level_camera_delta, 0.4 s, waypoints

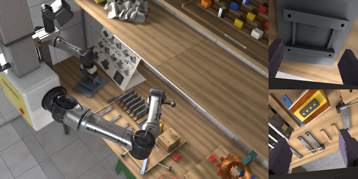R 148 1363 1037, -4 100 3, 26 4 -96, 80. L -242 1463 1412, 0 100 0, 82 0 -57, 94. Base. Camera 1544, 3 74 67, 100 -3 0

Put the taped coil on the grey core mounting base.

R502510516502550507500 L501503501500500500500 B500500500
